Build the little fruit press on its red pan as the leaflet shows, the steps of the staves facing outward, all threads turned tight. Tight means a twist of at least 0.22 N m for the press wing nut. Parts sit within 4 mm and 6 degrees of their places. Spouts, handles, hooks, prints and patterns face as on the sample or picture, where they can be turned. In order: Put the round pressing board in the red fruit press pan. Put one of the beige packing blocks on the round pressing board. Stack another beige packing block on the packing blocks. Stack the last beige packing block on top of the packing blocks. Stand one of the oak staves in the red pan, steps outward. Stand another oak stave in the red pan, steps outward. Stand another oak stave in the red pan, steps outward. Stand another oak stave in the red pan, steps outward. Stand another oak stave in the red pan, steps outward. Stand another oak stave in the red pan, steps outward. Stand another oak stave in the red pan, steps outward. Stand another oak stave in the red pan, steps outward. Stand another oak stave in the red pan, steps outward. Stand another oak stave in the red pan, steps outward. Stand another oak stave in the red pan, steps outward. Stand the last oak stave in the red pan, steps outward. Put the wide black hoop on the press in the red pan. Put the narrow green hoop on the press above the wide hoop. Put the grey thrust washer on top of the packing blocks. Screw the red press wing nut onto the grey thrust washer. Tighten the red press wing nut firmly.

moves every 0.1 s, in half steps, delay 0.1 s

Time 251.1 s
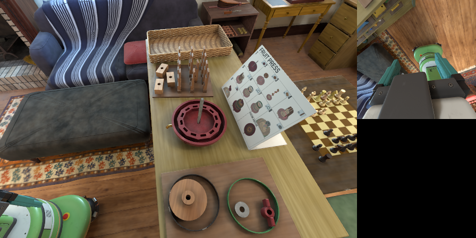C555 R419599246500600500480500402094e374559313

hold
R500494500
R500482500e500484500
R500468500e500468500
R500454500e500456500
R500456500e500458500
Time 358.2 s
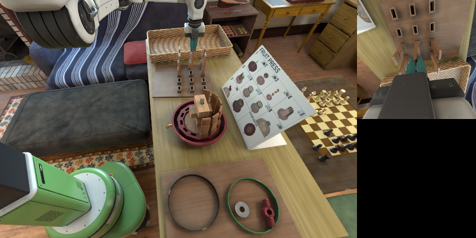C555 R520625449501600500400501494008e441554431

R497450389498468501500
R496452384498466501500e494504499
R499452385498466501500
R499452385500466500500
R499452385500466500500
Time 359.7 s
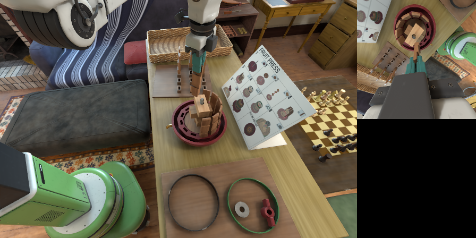C555 R517589359500600500445501416008e468540427

R497518400500470500500e595500455
R498554426498478501500
R499576460498486501500
R501588484
R501594497e494556499
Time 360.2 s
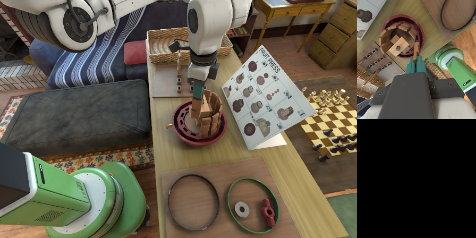C555 R517600339500600500464500407008e489543417

R500594500e490552500
R498590501e489552498
R498586501e489548498
R500564500
R500540500
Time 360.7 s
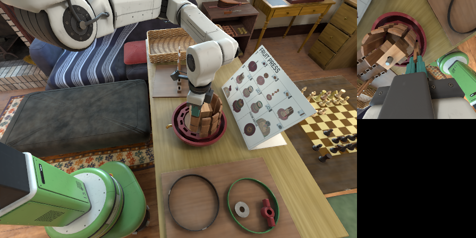C555 R516624339500600500464500407008e488557416

R500520500
hold
hold
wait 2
R500506500499500498500
R502514499
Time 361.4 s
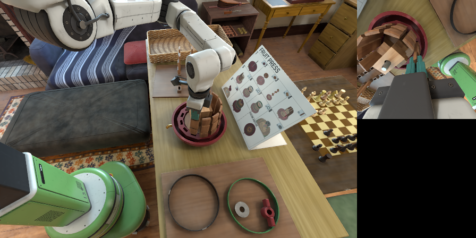C555 R517628339500600500464500407008e487560415

R502520499
R500524500
R500524500
R500526500
R500528500
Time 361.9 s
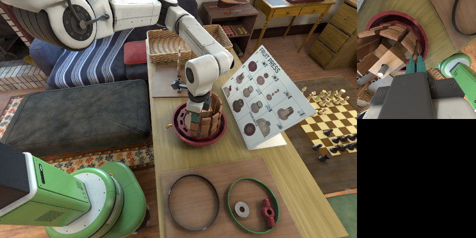C555 R517633339501600500464500407008e486563415

R500526500
R500518500
R500510500
R500504500
R499498498
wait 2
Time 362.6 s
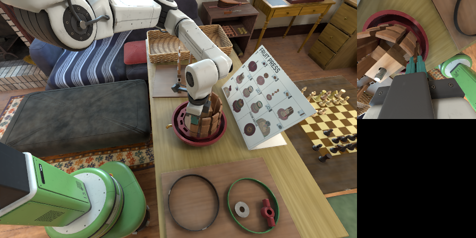C555 R517636339501600500464500407008e486565415

hold
R500498500500500500518
hold
hold
hold
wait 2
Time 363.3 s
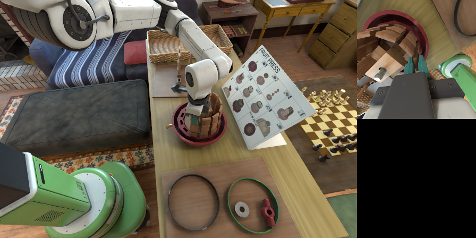C555 R517636339501600500464500407019e486565415

hold
hold
R500492500
R500480500
R500460500e506474505
R500438500500502500500e508460509
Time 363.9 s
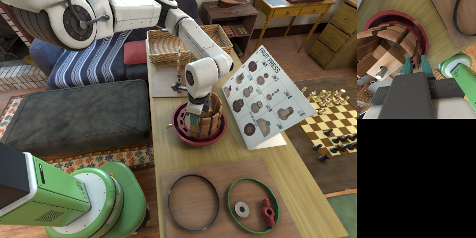C555 R517634339501600500464500407026e486564415

R504428517500506500500e494454519
R507434546498514501500e469448529
R513456576498522501500
R518484597500528500500
R519504610500532500500
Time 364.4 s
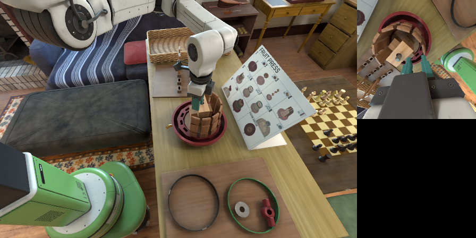C555 R518618348501600499455500411026e480552421

R520510615500534500500
R520510615502536499500
R519512613503536501500e440484519
R519514613501534502500
R522514613500534500500e452518508
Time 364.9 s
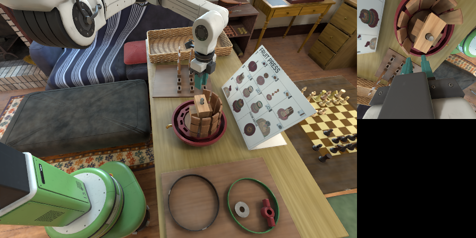C555 R524620377500600499430500429026e461547429

R522514613502534499500e460524505
R521514612502534499500
R521512612502534499500
R519514613500534500500
R519514613500536500500
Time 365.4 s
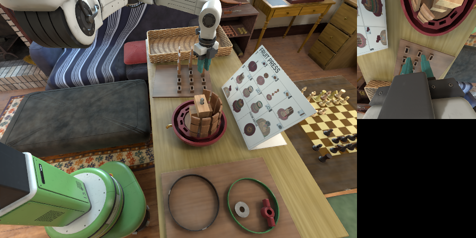C555 R530624407500600499412500453026e452550431

R521514612502536499500
R522514611502534499500e519502496
R522514611502534499500e528502495
R519514606502532499500e534506494
R517512592502528499500
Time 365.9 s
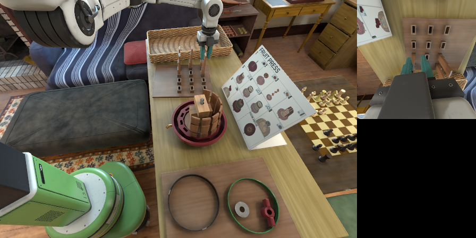C555 R535628437500600499402500483026e455552430

R514508570502522499500
R512506545503516501500
R507502524503510501500
hold
hold
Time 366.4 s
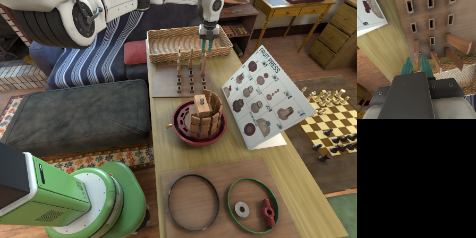C555 R539630454500600500400500501026e462554428

hold
hold
R502510499
R502522499499498498500
R503538501
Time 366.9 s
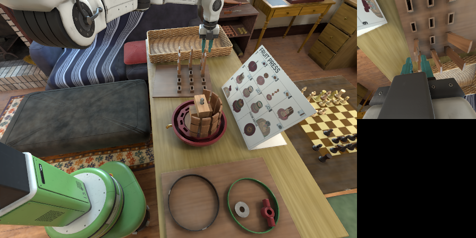C555 R539631454500600500400500501026e463554428

R501544502500498500474
R500540500
R498528501
R500512500
hold
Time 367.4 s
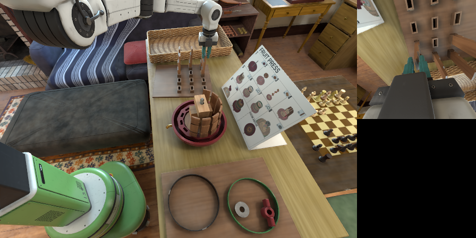C555 R539641455500600500400500499013e464560426

hold
hold
R500486500
R500468500
R499444498e491464511
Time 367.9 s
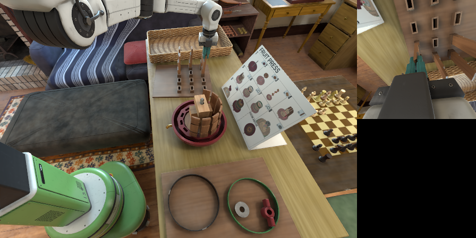C555 R539640455500600500400500500008e464560426

R497428492500498500500e483454514
R489424462500492500500e464452518
R479434427499486498500
R472444403498484501500
R470452392498482501500e452494508
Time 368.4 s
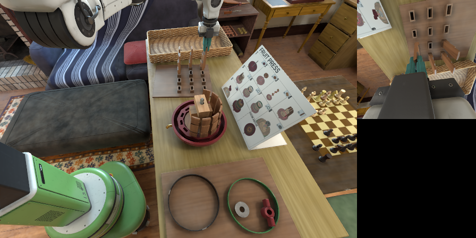C555 R536622444501600500400501493008e457550430

R470456385498480501500e459514504
R468456386498480501500e465518502
R469454388498480501500e481510501
R471454387500480500500e491496501
R471456387500480500500e497490502
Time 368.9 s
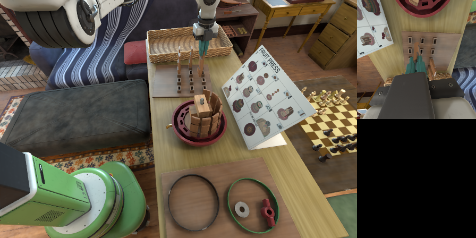C555 R528610415501600500403501475008e447550431

R468458386498480501500e509502499
R468460386498480501500
R470460385498480501500
R470464382498480501500
R470468382498480501500
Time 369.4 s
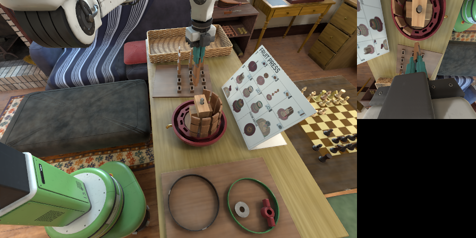C555 R519599385500600500409501458008e450549431

R469474381498480501500e570494486
R469480381500480500500e579490485
R469488381500480500500e591494477
R469502388497480499500e595504462
R478540418498484501500e570526467
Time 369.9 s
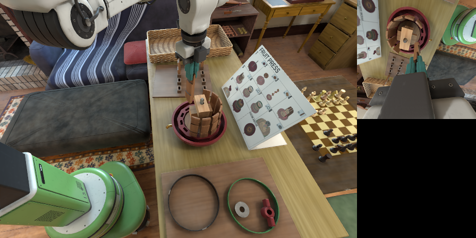C555 R511594354500600501418501442008e469547427

R487576453498490501500
R495592479
R497592492
R500590500
R500586500
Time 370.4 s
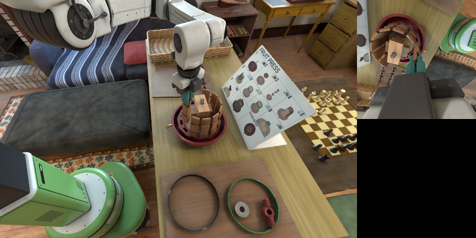C555 R508615345500600500422500437008e477559421

R500566500e489530495
R500542500
R500518500
hold
hold
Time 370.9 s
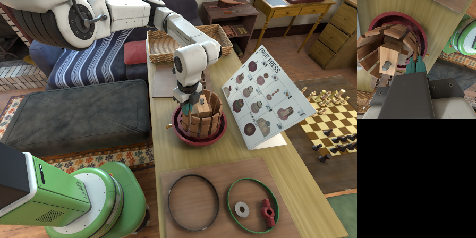C555 R508628345500600500422500438008e474567420

hold
R501506502
R501512502
R500516500
R500518500
R500518500
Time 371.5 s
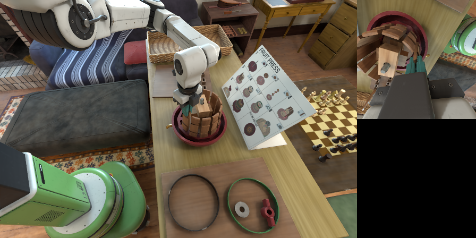C555 R508631345500600500422500438008e473568420

R500518500
R500522500
R500524500
R500524500
R500520500
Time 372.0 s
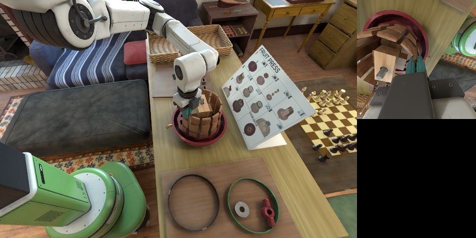C555 R508635345500600500422500437008e472570420

R500514500
R500512500
R500506500
R499500498
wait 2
R500498500
R500496500
hold
R499496498500500500518
hold
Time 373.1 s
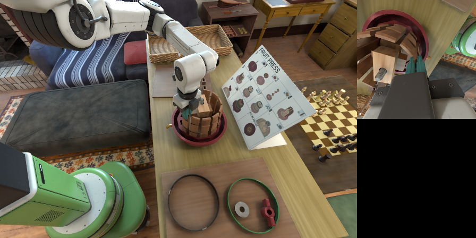C555 R508636345500600500422500437008e472571420

hold
hold
hold
hold
R500498500
R500490500
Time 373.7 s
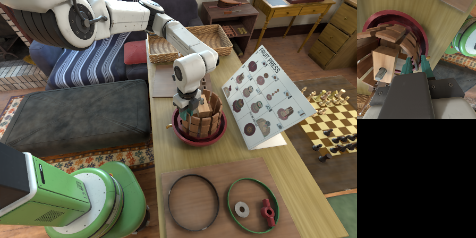C555 R508635345500600500422500437026e472571420

R500474500
R500450500
R498432508500502500500
R497446546500508500500
R494474587500514500500e420446542
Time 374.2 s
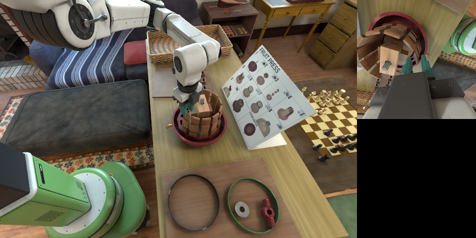C555 R508626346500600500422500438026e473566421

R491494608500518500500e394452543
R491502615500520500500e387462533
R491504618500520500500e392466523
R491504618500520500500e402464516
R491504618500522500500e409472509
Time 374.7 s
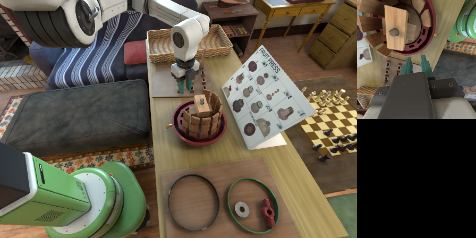C555 R507623373500600500413500451026e448555431

R491506618500522500500e416506497
R491506618501520502500e426512495
R491506618503520501500
R492504617502520499500
R492504617500522500500
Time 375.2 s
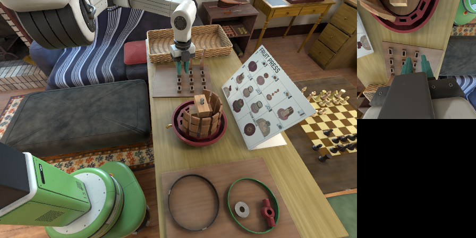C555 R504624404500600500405500468026e427552431

R491504618500522500500e471514493
R491504618502520499500e478520493
R490506616502520499500
R491504615502520499500
R493508604500518500500
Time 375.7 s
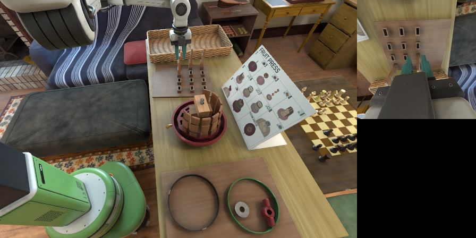C555 R502626435500600500401500486026e421554430

R495512585501516502500
R497520553503510501500
R499524523502506499500
R499516506
hold
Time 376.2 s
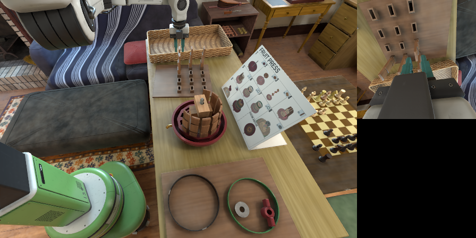C555 R501630454500600500400500498026e423556430

R502500499
hold
R500502500
R500510500
R500522500
R502536499e509512499
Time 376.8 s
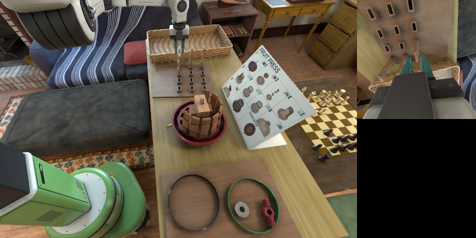C555 R501631454500600500400500498026e424557430

R502544499501502502474
R502538499
R500528500
R500514500
hold
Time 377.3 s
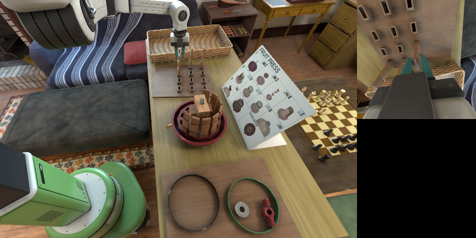C555 R501641454499600500400499499021e426561429

hold
hold
R500486500
R500468500
R499444498
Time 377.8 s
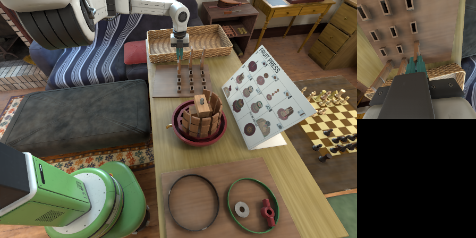C555 R502641454499600500400499499008e426561429

R500430493
R500430461500498500500e482460505
R503438426500496500500e478464503
R502450400500496500500
R504458388497496499500e485508496
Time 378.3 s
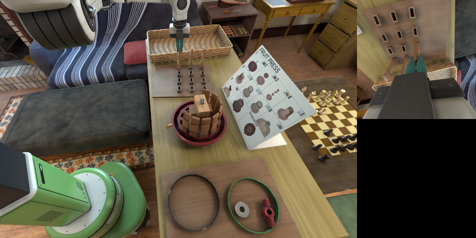C555 R502625446500600501400500498008e422552430

R503462384498496501500e492518496
R505462383498494501500e504510499
R505462383e515494504
R505462383500496500500
R505462383500496500500
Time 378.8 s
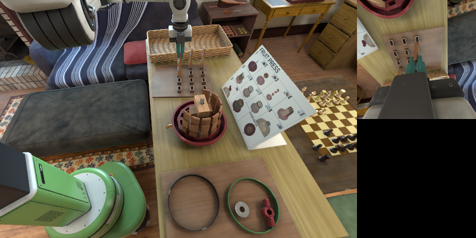C555 R502614417500600500400500494008e421553430

R506462385497494499500
R504462386498494501500
R503462384500496500500e575486507
R505460383500496500500e587484506
R504462386500496500500e601488499
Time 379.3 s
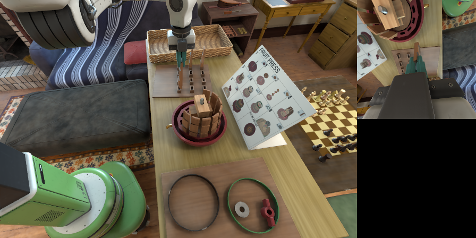C555 R503604386500600501401500489008e435551432

R506468385498496501500e615484492
R505482390498494501500e618472485
R503520416e590498482
R500560447e550534485
R499584474e515554490
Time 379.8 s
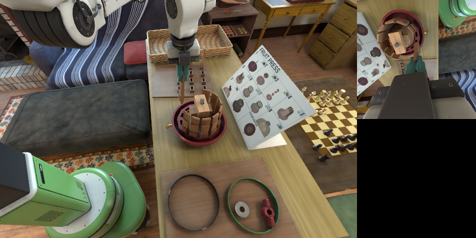C555 R504599358500600501401500485008e463547429

R500590493
R502590499
R500584500
R500562500
R498540501
